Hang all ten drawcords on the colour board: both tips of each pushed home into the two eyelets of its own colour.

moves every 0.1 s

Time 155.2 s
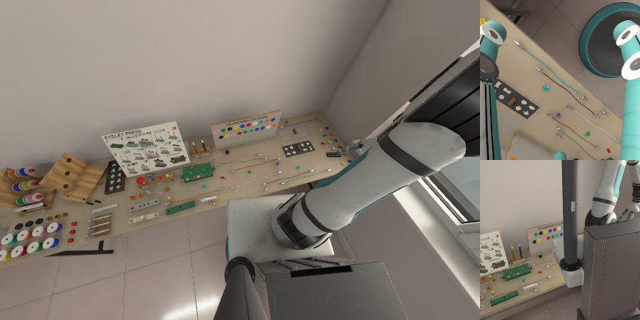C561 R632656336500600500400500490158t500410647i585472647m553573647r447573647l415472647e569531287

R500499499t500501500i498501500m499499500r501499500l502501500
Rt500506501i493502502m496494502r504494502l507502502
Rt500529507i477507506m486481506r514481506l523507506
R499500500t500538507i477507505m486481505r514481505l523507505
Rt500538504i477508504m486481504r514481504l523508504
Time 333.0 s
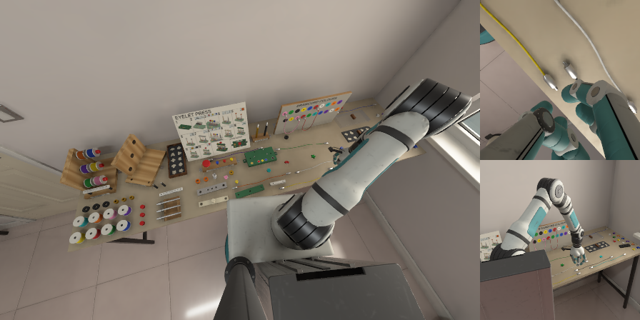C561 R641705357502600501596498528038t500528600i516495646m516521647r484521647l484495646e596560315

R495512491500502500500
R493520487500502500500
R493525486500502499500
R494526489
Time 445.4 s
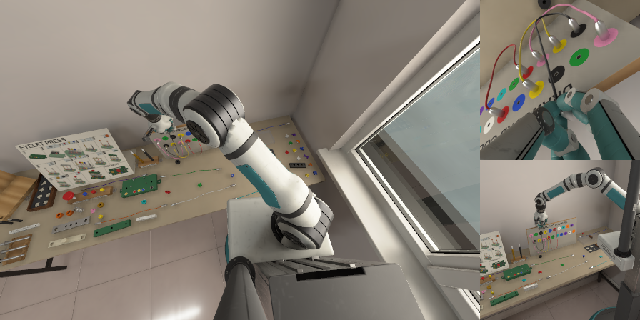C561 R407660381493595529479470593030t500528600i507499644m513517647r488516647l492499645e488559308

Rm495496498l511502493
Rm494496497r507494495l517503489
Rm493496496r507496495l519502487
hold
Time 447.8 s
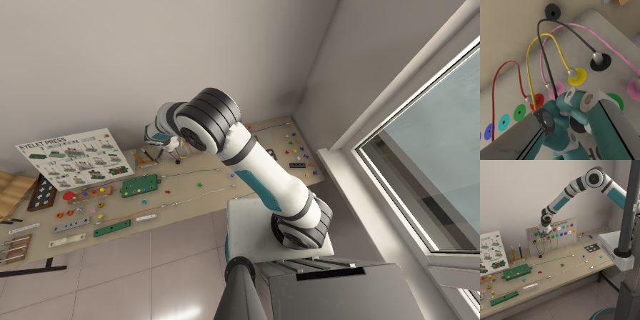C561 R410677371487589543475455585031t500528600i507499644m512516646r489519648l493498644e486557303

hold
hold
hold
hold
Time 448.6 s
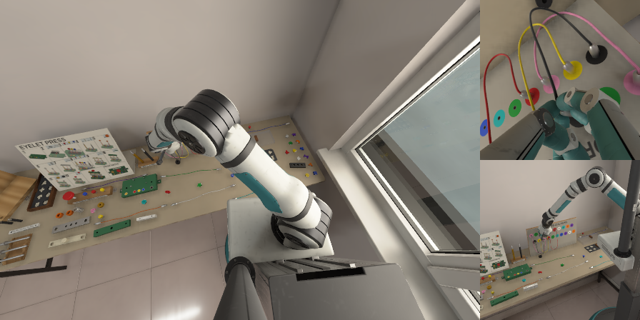C561 R410677373484581556477441578031t500528600i507499644m512516646r489519648l493498644e485557301

R500500501510500503500
R499499502
R500498503502500501500
R501498503
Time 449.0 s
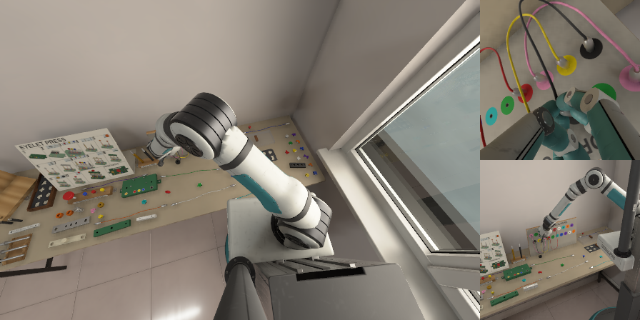C561 R409677374481575564479434572031t500528600i507499644m512516646r489519648l493498644e484558300

R501498502
R500498503
R500498504
R500497504
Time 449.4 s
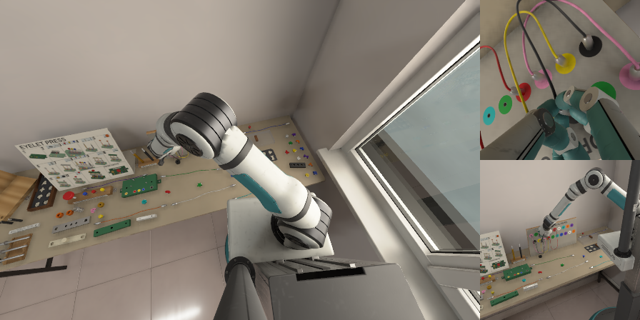C561 R409677375481575564479433572029t500528600i507497644m511515645r489518648l493496644e484558301

R500496504499500500500m501502502r499498499
R500497504497500499500m502503503r498496497
R500498505497500499500m504503504r497495497
R500498505497500500500m501500500r499498498
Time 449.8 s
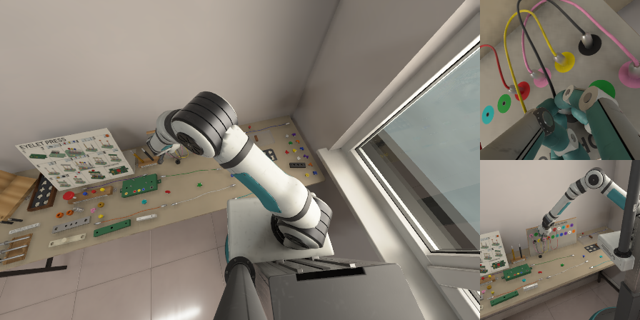C561 R409677376482577561478436574030t500528600i507496644m513518648r487514645l493495645e485558302

R500498504498500500500r500501501l520502486
Rm498498498
hold
hold
Rm503505500r497506500
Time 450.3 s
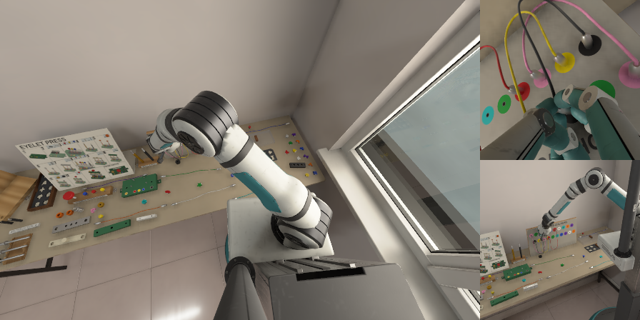C561 R408677376482578560478437575030t500528600i506495644m512517647r487516646l493494645e485558302

hold
hold
hold
hold
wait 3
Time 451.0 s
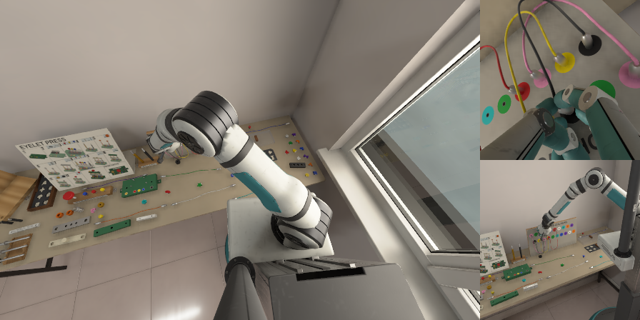C561 R408677376482578560478437575038t500528600i506495644m515521647r484521646l493494645e485558302

hold
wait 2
R500498506498500500500
R499498508497500499500
R499497509497500499500
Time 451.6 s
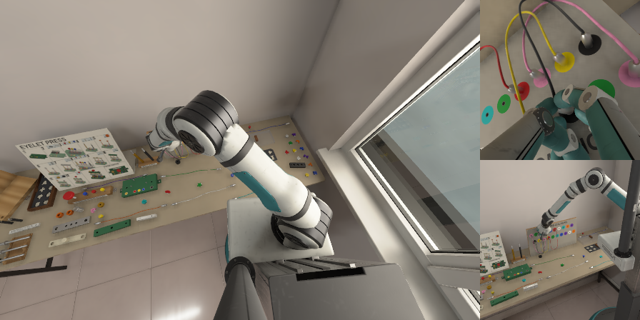C561 R408676377483580558477440577036t500528600i506495644m515520646r484519646l493494645e485558303

R498498510497500500500r501503501
R498499510497500500500m501505501r502506502
R498501511496500499500m502509502r502511504
R498502511496500499500m503513503r503515505
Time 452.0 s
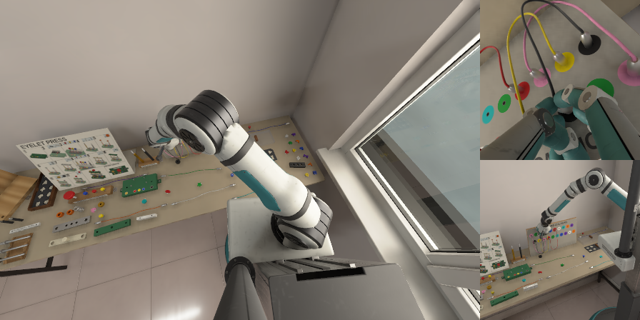C561 R408676379484582555477443579033t500528600i506494644m515517645r484517646l493494645e484559305

R498503512497500499500m503517504r503520505
R498502512m504521504r503523503
R498501513
hold
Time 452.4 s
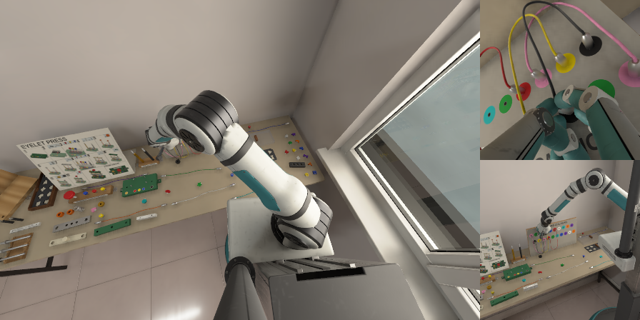C561 R407676379484582554477443579035t500528600i507496644m515519645r484519647l493495645e484559306

hold
R499501508500500500500
R500501504502500501500
R499500506502500501500m500502501r500502499
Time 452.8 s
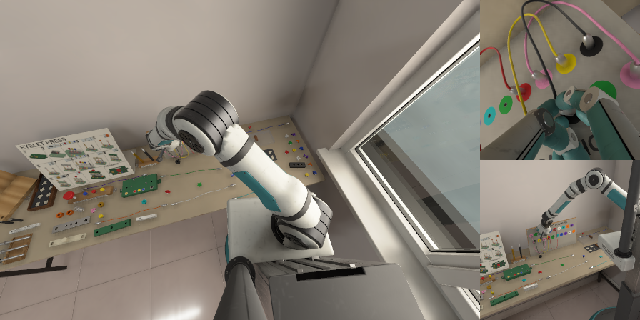C561 R408677377483580557478440577039t500528600i507497644m516522646r485523648l493497644e485559304

R498498510m500500501r499500498
R498497513m499500502r498499498
R499498513m501504504r498504501
R499500513m502510505r498510504
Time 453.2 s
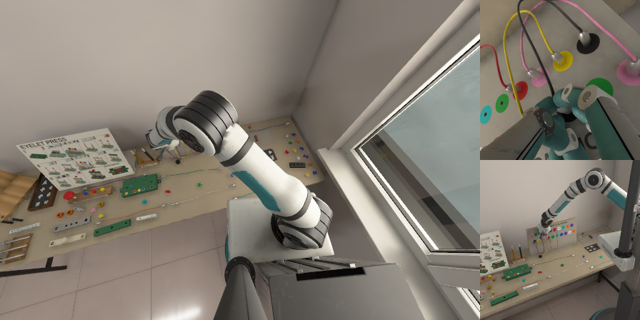C561 R408676379483580557478440577031t500528600i506493644m514516647r484515644l493492645e485559304

R499501513m503516505r499516506
R499502513
R499503513m501506499r500506502
R498502513m502510498r501510502
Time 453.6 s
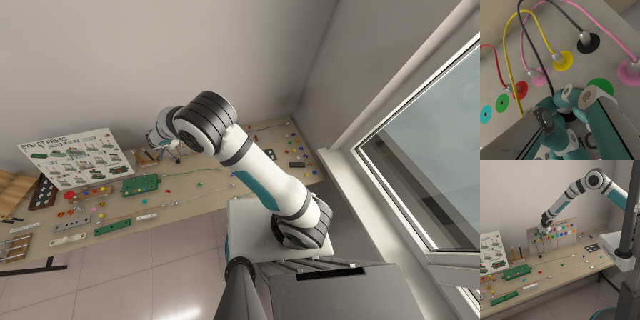C561 R407676380483580558478440576031t500528600i506493644m514516646r484515645l493492645e484559305

R498501512m501512499r502515503
R499500512m500515500r502521504
Rm502521504r501527505
Rm502525506r500528505
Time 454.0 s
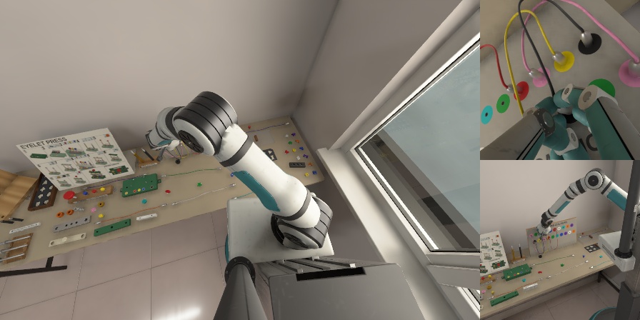C561 R408677379484580558478440577032t500528600i507494644m514517642r486517646l493494644e484560305

Rm499524506r500528505
hold
R498498513m501504504r499504500
R500497506496500500500m500503504r499505500
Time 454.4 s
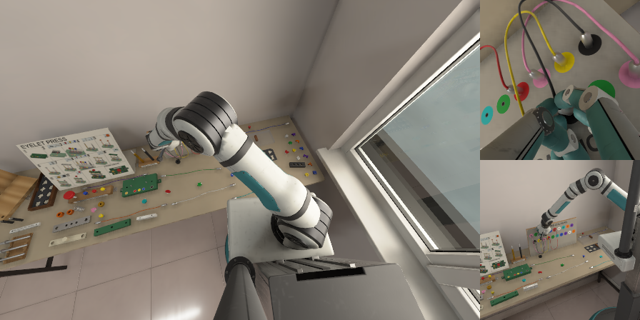C561 R408677379483580558478440577033t500528600i506495644m514518645r485518646l493494644e484560305

R502496498494500499500m500504504r498507500
R503498497m501509504r497512502
R503498498m501511503r496514503
Rm502512502r495514505l519501487
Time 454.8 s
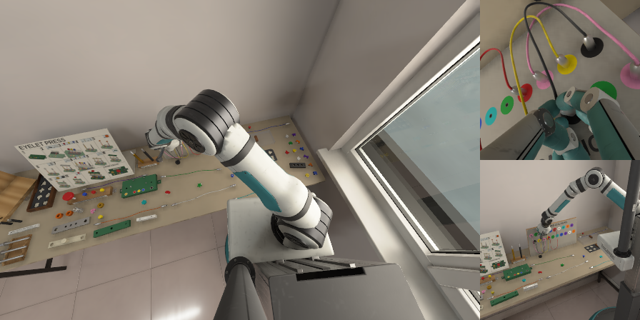C561 R409677376484582555477443579039t500528600i507499644m516522649r485522646l493498644e486558302

hold
Ri499499498m500498497r499498501l497498501
Ri509496501m500496496r499494500l492496503
Ri509495501m501495496r499492499
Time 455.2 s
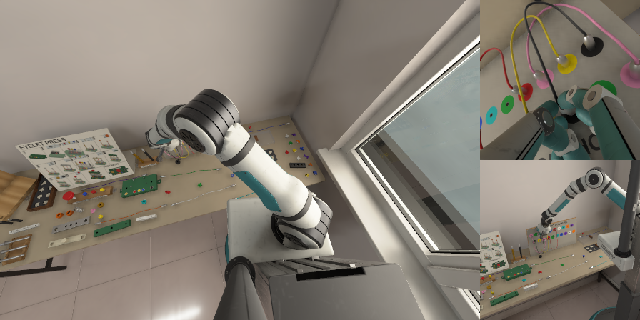C561 R409676376484583554477444579037t500528600i510497644m516520645r484520647l489496645e486558303

Ri510496501m501496497r499495499l494498502
Ri505498501m500499500r501500499
Ri501500501m500502502r501503500
Ri499500502r501504500
Rm499502502
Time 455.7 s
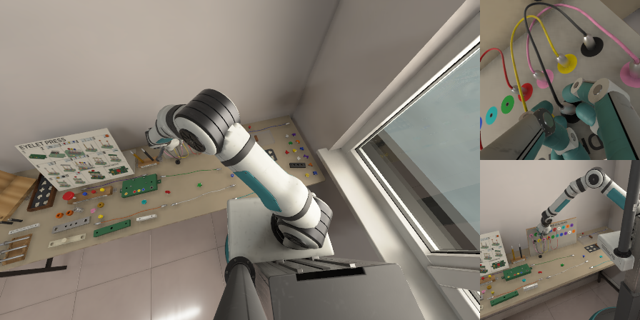C561 R409676376484583554477444580037t500528600i517495646m516520646r485520647l485495647e486558303

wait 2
Rm499501500
Rm500501500
R501498498
R504494489
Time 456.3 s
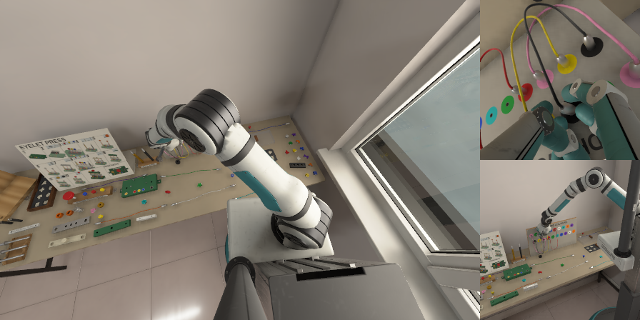C561 R409676376484583554477444580037t500528600i516495647m515521647r485521646l485495647e486558302

R508490478500501500500
R515492473498507500500i499500500
R522498474495515499500
R526507483492522499500
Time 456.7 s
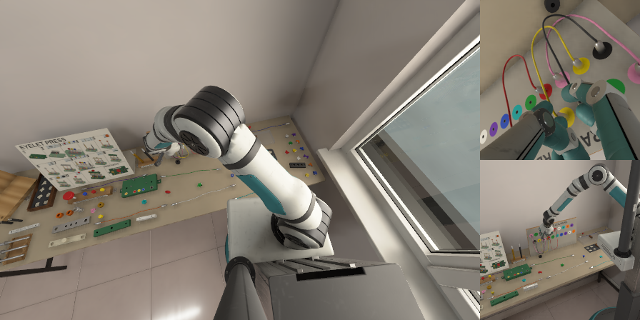C561 R415674366490585553486447583038t500528600i516495647m516522647r485521646l485495647e488552298

R529515492490526499500
R530519496490528500500
R530518497490528501500
R530517498490528503500
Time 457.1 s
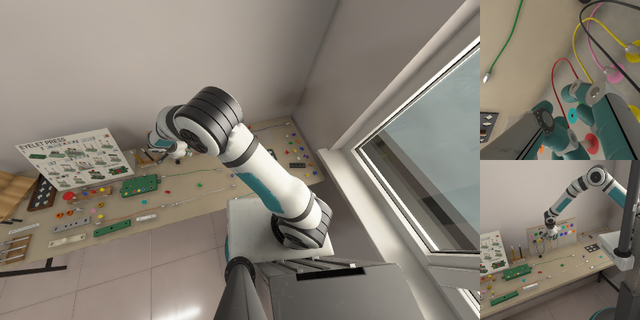C561 R428682363509591539522460589038t500528600i515495647m516522647r485521646l485495647e487555301

R531518498491529504500
R531518498492528504500
R531517499492528505500
R532517500492528506500
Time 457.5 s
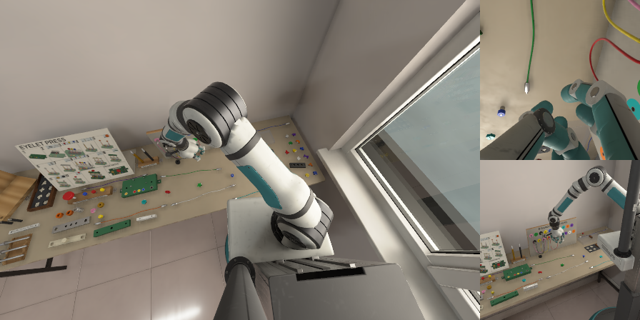C561 R441690362516596521561473575038t500528600i515495647m516522647r485521646l485495647e490557307

R532518500493528507500
R533518500494528508500
R533517500495528508500
R531515499497525508500
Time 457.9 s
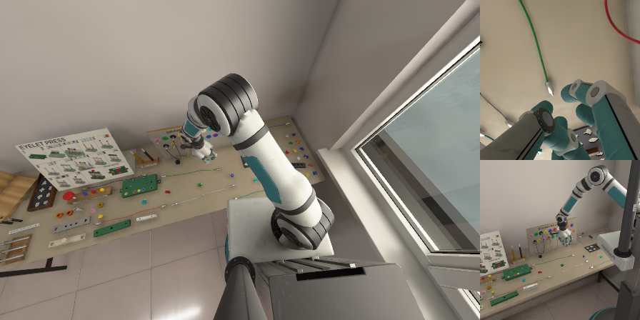C561 R455698362511599505589488544038t500528600i515495647m516522647r485521646l485495647e495557314

R527514499498522507500
R522511499498517506500
R517508500499513504500
R510503500500507502500
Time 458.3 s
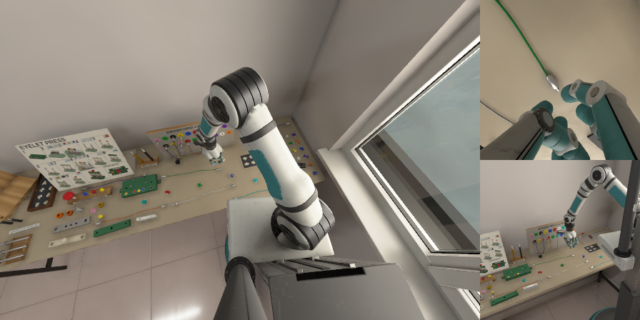C561 R464704363503600500598497518038t500528600i515495646m516522647r485521646l485495647e500557319

R504500499500502501500
R501499499
hold
R500500499
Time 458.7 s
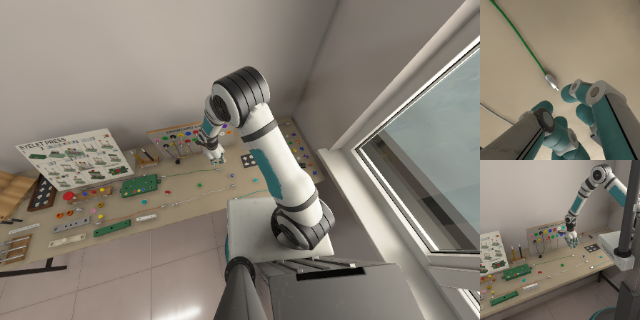C561 R465704363502600500599498516038t500528600i515495646m516522647r485521646l485495647e501557319

R498507495
R495516490500501500500
R493522488
R494525489
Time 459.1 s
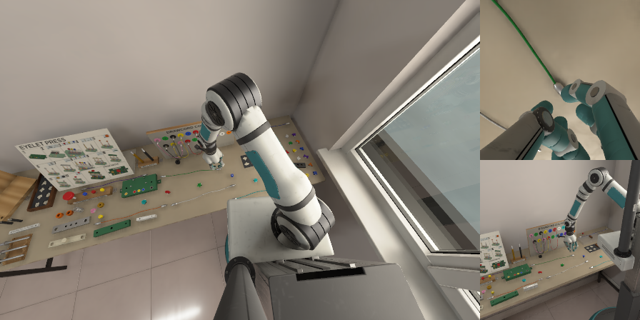C561 R462712359502600500599498515038t500528600i515495647m516522647r485521646l485495647e497561320

R497526492
R499524495500501501500
R500518498
R501512499500500500500
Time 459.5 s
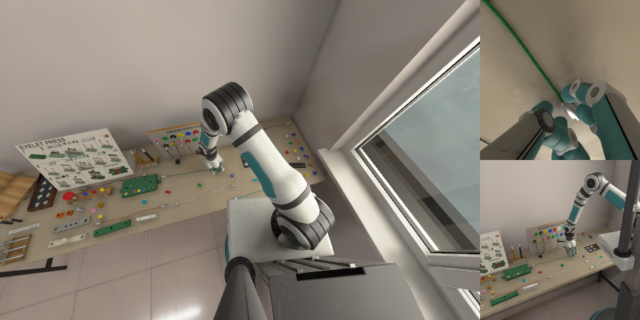C561 R461722357502600500599498514038t500528600i515495646m516522647r485521646l485495647e493568323

R501506499
hold
hold
Rm495493500r505493500
Rm494491500r506492500
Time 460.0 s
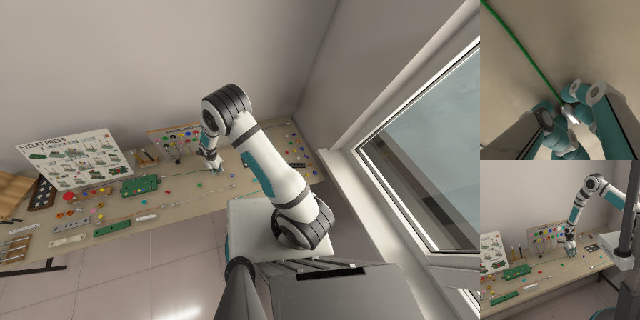C561 R461723357502600500599498514034t500528600i515495646m514519647r486518647l485495647e492570323

hold
Rm495494499r504495499
Rm493493498r506494499
Rm491493496r508494498
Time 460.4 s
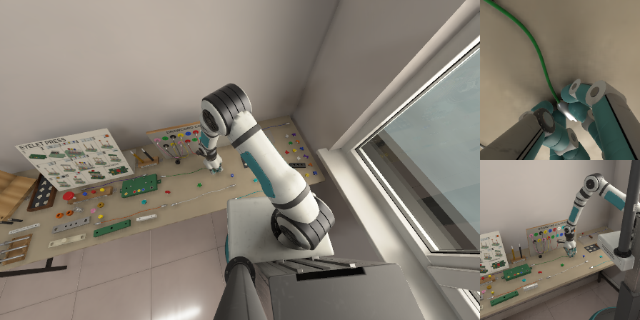C561 R461723357502600500599498514025t500528600i515495646m511512648r488512648l485495647e492569323

Rm490494495r510495497
Rm489497494r512499495
Rm488501494r513503495
hold
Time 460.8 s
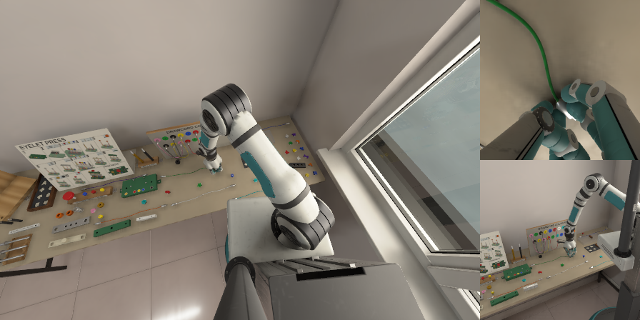C561 R461723357502600500599498514023t500528600i515495647m511511646r489511647l485495647e492569323

hold
hold
R500487499
R498473499500499500500
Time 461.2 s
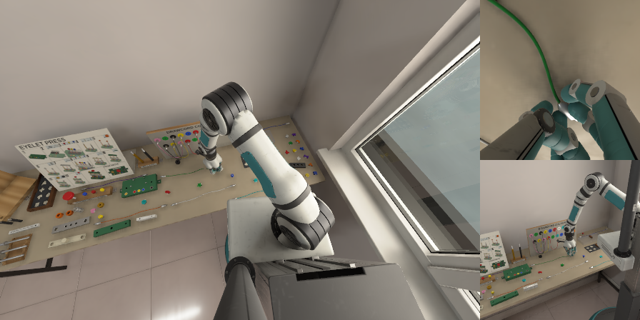C561 R461719357502600500599498515025t500528600i515495647m511513646r489513647l485495647e493568322

R494459498500497500500
R490452496500494499500
R484449494500490499500
R478450494500486498500
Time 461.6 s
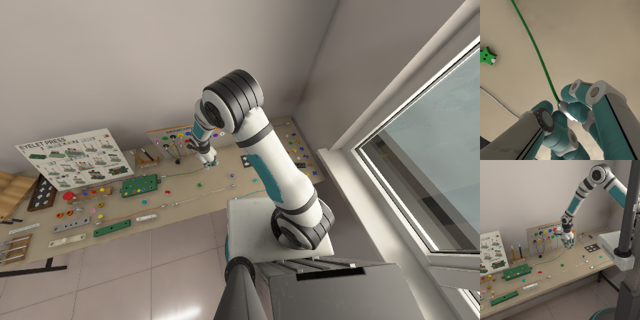C561 R455699355503600501596497526025t500528600i515495646m511513646r489513647l485495647e497556314

R475451494500484498500
R475452493500483498500
R475452492501483498500
R475452492501483499500
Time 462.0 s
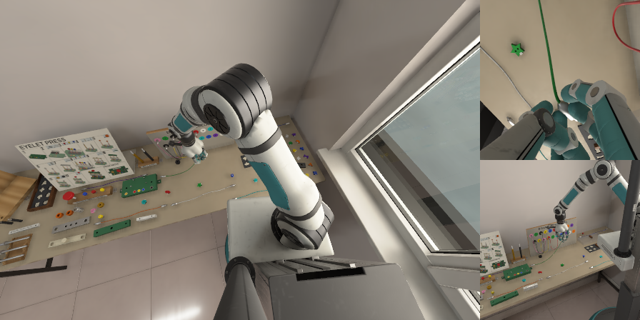C561 R444678353505600503586494550025t500528600i515495646m511513646r489513647l485495647e499547305

R475451493501483499500
R476452493501483498500
R476452493501483498500
R477451493501483499500
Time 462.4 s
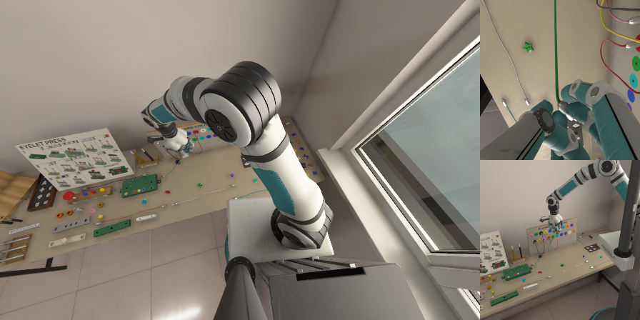C561 R433657350507600506570491571025t500528600i515495646m511513646r489513647l485495647e501542298

R483450495501483499500
R493449497502483498500
R511451501503485498500
R528456504504487499500
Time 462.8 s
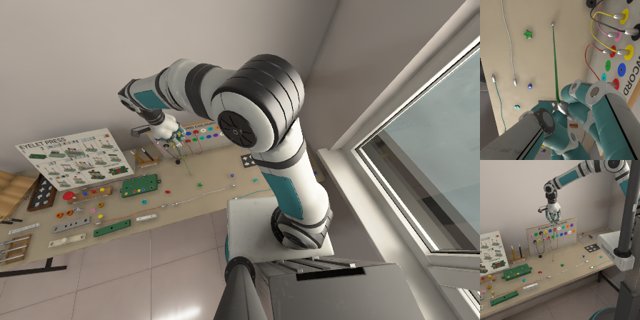C561 R433636350507599512551486585025t500528600i515495646m511513646r490513647l485495647e507537292

R542464507504490499500
R549472509504493498500
R551476510505495498500
R551478510504496499500
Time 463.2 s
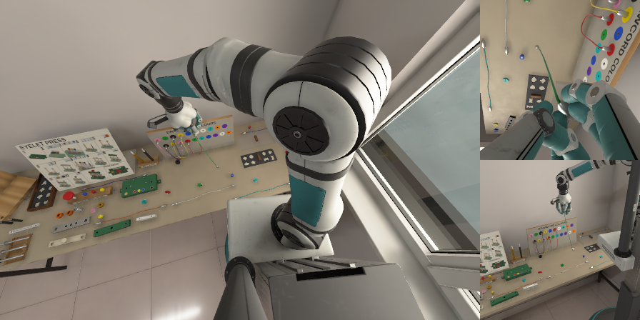C561 R453624355506598519541480589025t500528600i515495646m511513646r489513647l485495647e523529284

R548479509504496499500
R543481508504496498500
R535484506503497498500
R527488505502498499500
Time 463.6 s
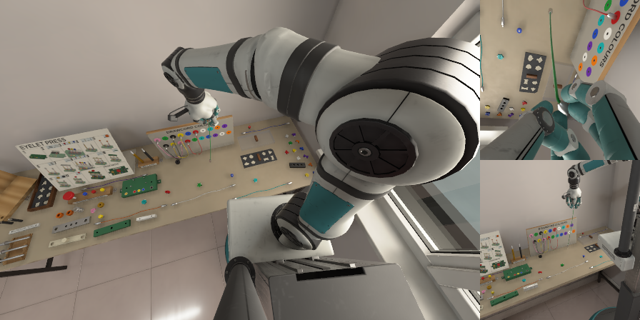C561 R470616359506597524536475590025t500528600i515495646m511513646r490513647l485495647e535526276

R515493503
hold
R501499499
hold
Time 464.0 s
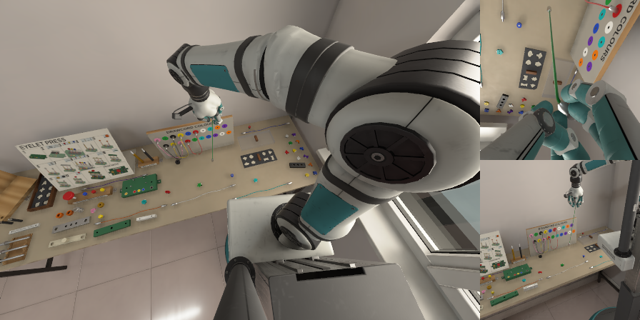C561 R472615359507597525535475590025t500528600i515495646m511513646r490513647l485495647e537525275

hold
hold
B500501500
B499504500
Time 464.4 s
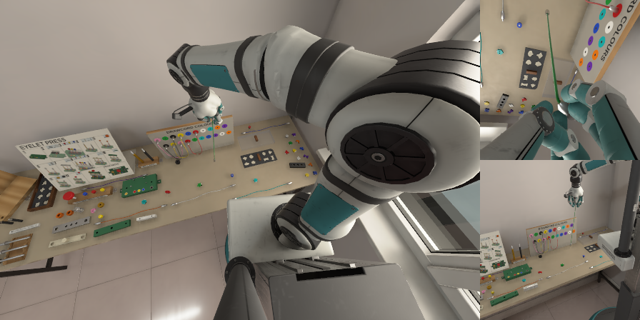C561 R472615359507597525535475590025t500528600i515495646m511513646r490513647l485495647e537525275

B498508500
B498513500
B497517500
B496521500
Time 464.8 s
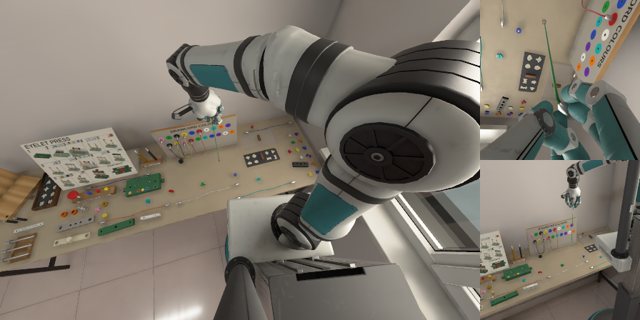C561 R472615359507597525535475590025t500528600i515495646m511513646r490513647l485495647e538525275

B496525500
B495528500
B494532500
B493535500
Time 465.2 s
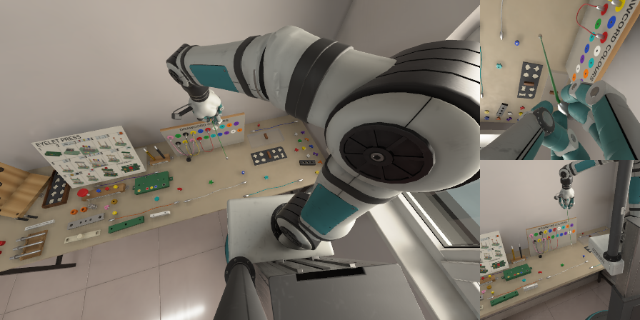C561 R472615359507597525535475590025t500528600i515495646m511513646r489513647l485495647e539525275

B493539500
B493542500
B492545500
B491547499
